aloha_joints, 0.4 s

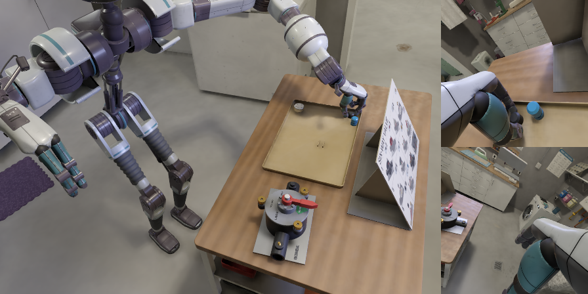R joints 104 94 -43 126 -88 87 -146, 496 -455 1293, 0 0 -100, 100 0 0, 119, tips 21 -14 152, 30 130 154, 6 130 155. L joints 108 69 -109 93 45 -62 94, 732 587 825, 0 0 -100, -63 -77 0, 10, tips 21 -36 153, 23 -79 155, 9 -54 93. Torso joints 465. Base. Camera 1124 -569 1795, -52 49 -69, 76 64 -12
[1.884, 1.207, -1.896, 1.619, 0.781, -1.082, 1.648, 0.08, 0.021, -0.036, 0.153, 0.023, -0.079, 0.155, 0.009, -0.054, 0.093, 1.808, 1.644, -0.749, 2.207, -1.536, 1.526, -2.555, 1.00, 0.021, -0.014, 0.152, 0.030, 0.130, 0.154, 0.006, 0.130, 0.155, 0.465, 0.000, 0.000, 0.000]

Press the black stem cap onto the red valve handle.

[1.883, 1.207, -1.896, 1.618, 0.782, -1.081, 1.647, 0.00, 0.023, -0.053, 0.148, 0.025, -0.062, 0.150, 0.009, -0.054, 0.086, 1.809, 1.643, -0.749, 2.207, -1.537, 1.526, -2.555, 1.00, 0.021, -0.014, 0.152, 0.030, 0.130, 0.154, 0.006, 0.130, 0.155, 0.465, 0.000, 0.000, 0.000]
